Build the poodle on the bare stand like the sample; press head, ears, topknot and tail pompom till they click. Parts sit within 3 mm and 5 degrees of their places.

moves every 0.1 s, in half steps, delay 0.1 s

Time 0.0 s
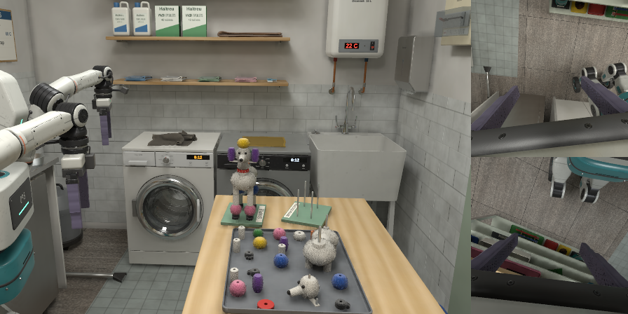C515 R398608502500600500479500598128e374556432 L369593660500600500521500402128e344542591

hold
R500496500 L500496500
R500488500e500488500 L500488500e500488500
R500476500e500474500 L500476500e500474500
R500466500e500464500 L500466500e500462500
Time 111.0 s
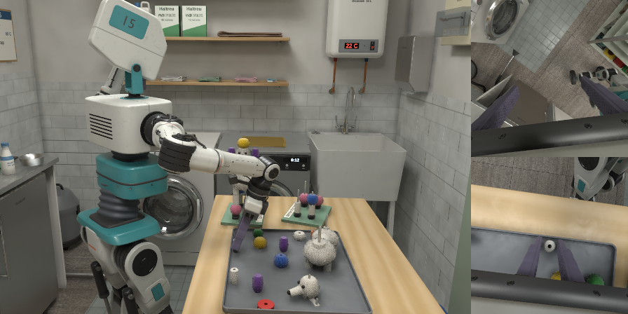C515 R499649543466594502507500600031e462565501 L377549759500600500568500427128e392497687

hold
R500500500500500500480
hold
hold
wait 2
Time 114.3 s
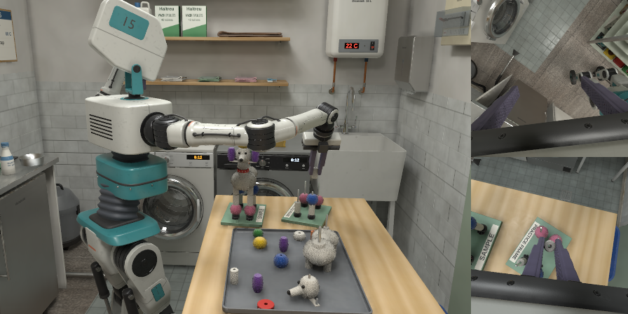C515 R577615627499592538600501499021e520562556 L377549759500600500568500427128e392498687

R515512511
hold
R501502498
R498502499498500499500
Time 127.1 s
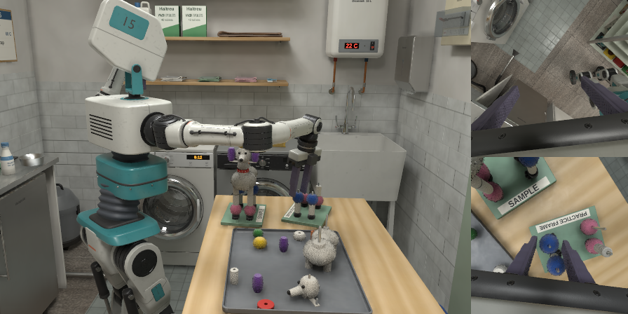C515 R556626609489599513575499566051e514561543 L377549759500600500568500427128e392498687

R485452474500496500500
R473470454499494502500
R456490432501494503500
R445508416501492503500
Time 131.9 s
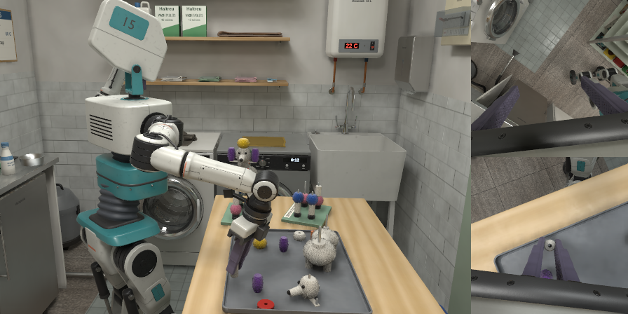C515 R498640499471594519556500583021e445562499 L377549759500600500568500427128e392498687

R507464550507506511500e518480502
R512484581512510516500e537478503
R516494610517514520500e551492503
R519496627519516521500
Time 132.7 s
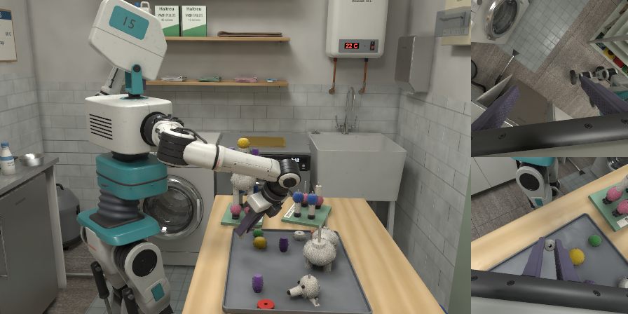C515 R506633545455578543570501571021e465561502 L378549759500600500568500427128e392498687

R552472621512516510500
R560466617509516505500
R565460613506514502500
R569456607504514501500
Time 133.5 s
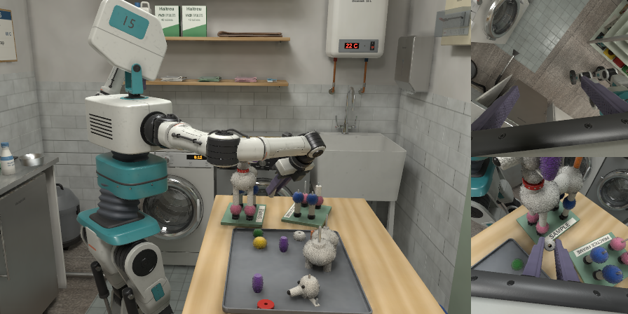C515 R534618593463575554583501556021e495565518 L377549759500600500568500427128e392497687

R579482602485512489500
R581488603481510488500
R582494601479510485500
R580500598478510485500e563488612 Le500502500
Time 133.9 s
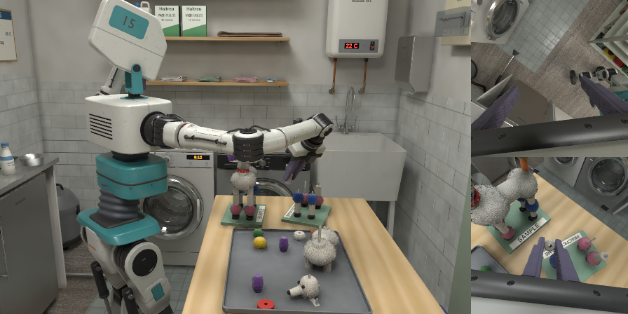C515 R552615616473585546587501549021e512566538 L378549759500600500568500427128e392497687

R573504588478508485500e554480615
R565506575479506485500
R548512553483504488500
R532514533488504492500
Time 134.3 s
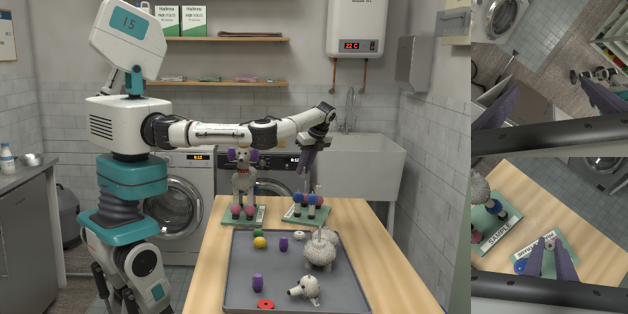C515 R565616632482593533589501545021e521563561 L377549759500600500568500427128e392498687

R517512514
hold
R501502498
hold
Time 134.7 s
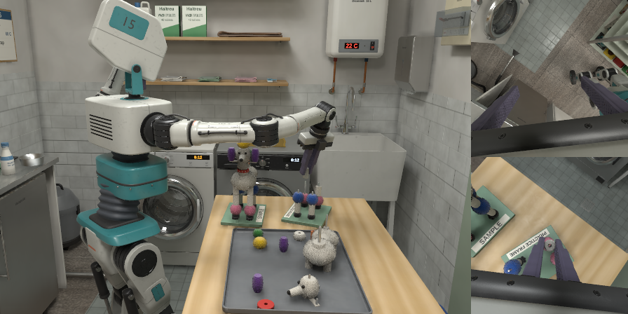C515 R567617634484594531590500544021e521563564 L377549759500600500568500427128e392498687

R500502500
R500510500
R500520500498500499500
R500522500
R500520500
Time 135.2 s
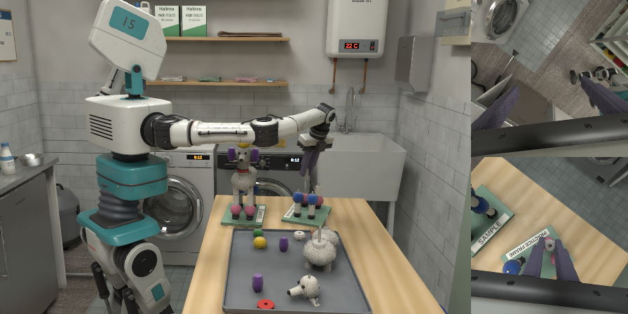C515 R567620634484594531590501544021e522564564 L377549759500600500568500427128e392498687

R500524500
R500532500
R500542500
R500548500
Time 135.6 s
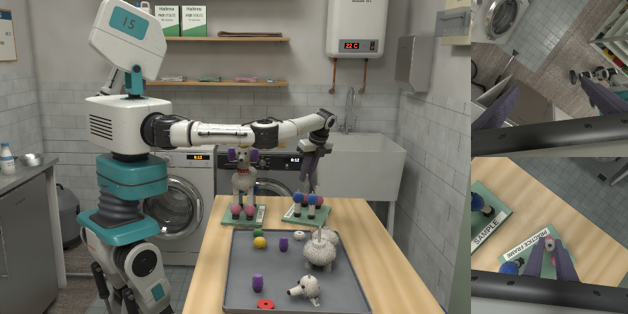C515 R567626635485594531590500544021e522567564 L377549759500600500568500427128e392498687

R501540498
R500528500
R500514500
hold
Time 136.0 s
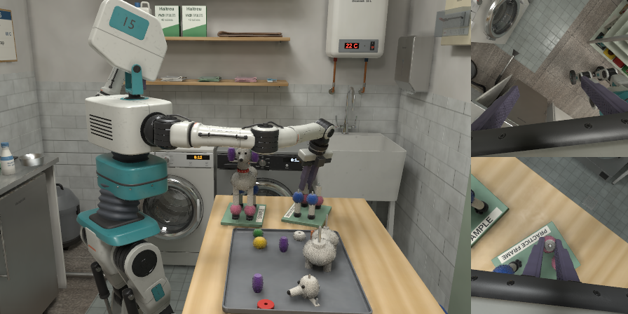C515 R567634634484594531590500544021e521569564 L377549759500600500568500427128e392498687

R501502498500500500500
hold
hold
hold
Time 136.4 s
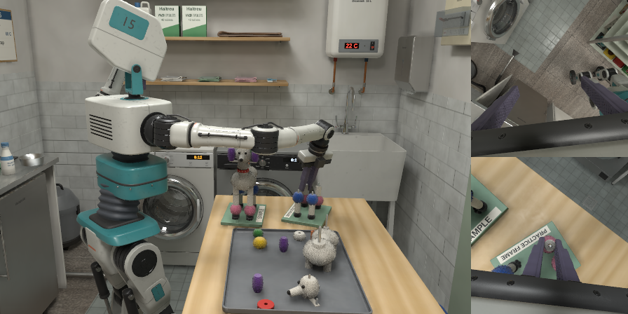C515 R567634634485594531590500544021e521569563 L377549759500600500568500427128e392498687

R499500502500500500510
hold
hold
hold
hold
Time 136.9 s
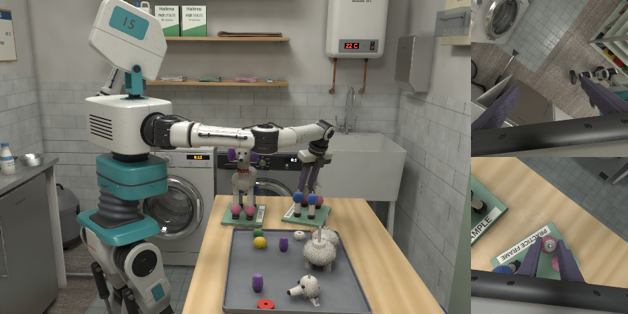C515 R567634634485594531590500544031e521569563 L377549759500600500568500427128e392498687

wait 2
R500498500
R500484500
R500460500
R501442496498506499524
R504430489498518499500
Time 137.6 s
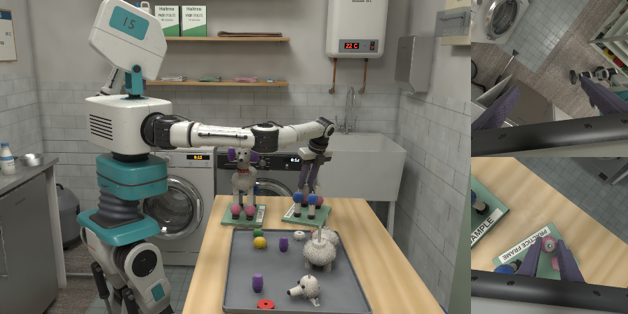C515 R567628634485594531590500544031e521566563 L378549759500600500568500427128e392498687

R507432471498532499500
R510440447496546499500
R511452430494556498500
R512464422496558501500
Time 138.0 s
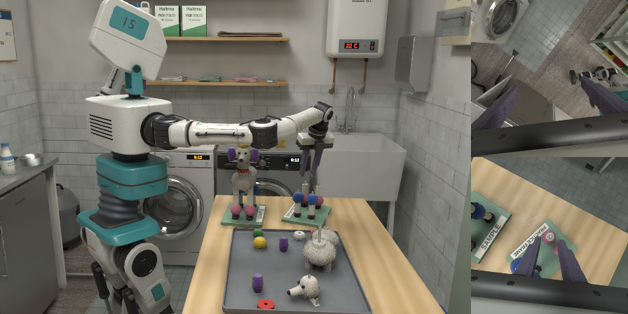C515 R569614626495595531599500517055e518562551 L378549759500600500568500427128e392498687

R512472420496558501500
R514476421494560500500
R516480423495560503500
R517484426495560503500
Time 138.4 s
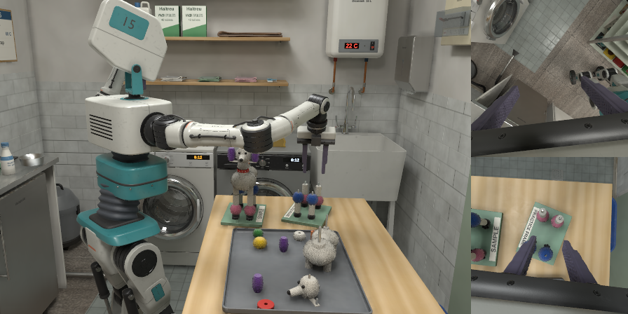C515 R572608609508596527596499472055e513562539 L377549759500600500568500427128e392498687

R516488428495560503500
R518490430495560503500
R520492431494558505500
R519492433496558505500
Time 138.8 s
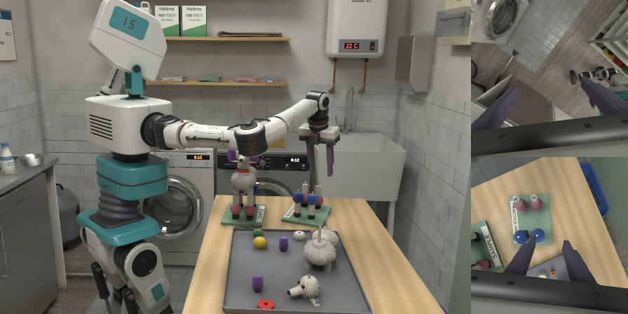C515 R576606593517597518574500433055e509562534 L377549759500600500568500427128e392498687

R516494434497560503500
R516496436497560503500
R513500437496560505500
R509504438498560506500
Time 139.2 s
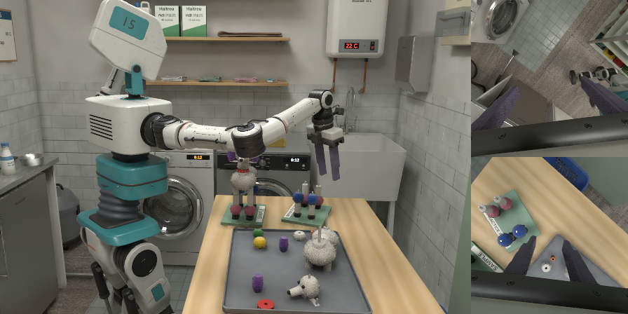C515 R579604578520598508538500407055e508563532 L377549759500600500568500427128e392498687

R505506439498558506500
R500508441498558506500
R495512444499560504500
R490516446501560504500
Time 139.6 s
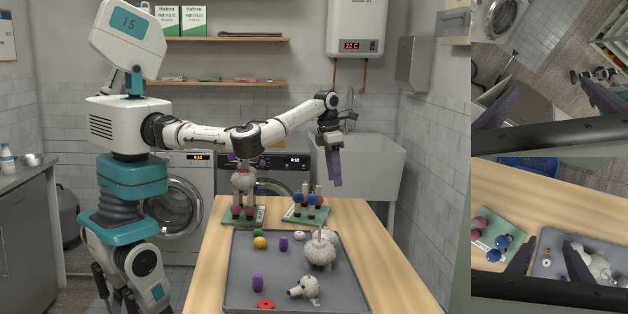C515 R580606565517599499493500400055e507563530 L377549759500600500568500427128e392498687

R487516448501558504500
R484518451501558504500
R481520454503560505500
R478520455503560505500
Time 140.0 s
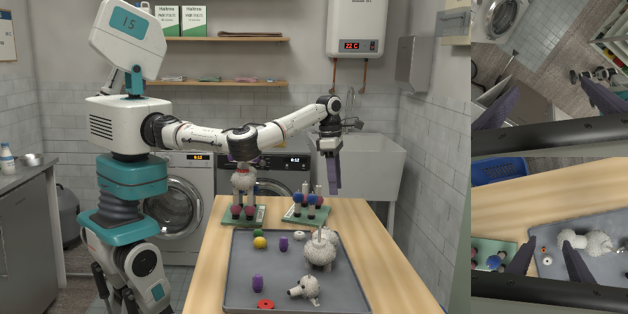C515 R577610554512599493450500413055e504565526 L377549759500600500568500427128e392498687

R478520457503560505500
R476522461505558504500
R476524463505558504500
R478524464503560503500
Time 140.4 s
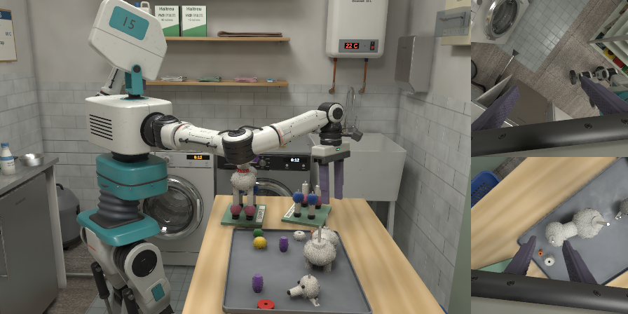C515 R572614545505600493417500444055e500565522 L378549759500600500568500427128e392498687

R479524466503560503500
R480526469506560502500e481512481 Le502500501
R482528469506560500500
R483530474506560500500
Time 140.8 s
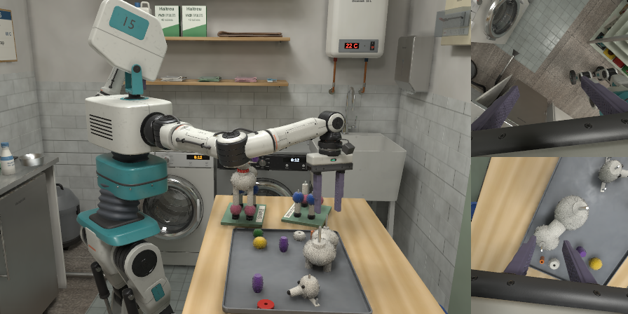C515 R567620538501600495401500486055e496567518 L377549759500600500568500427128e392498687

R486534479504554501500
R490530484504548499500
R495526490504540499500
R497520495503530499500
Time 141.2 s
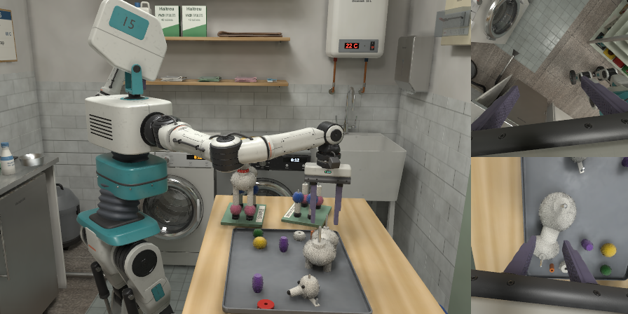C515 R565627533500600499403500525055e492568515 L378549759500600500568500427128e392498687

R499512497500518500500
hold
hold
hold
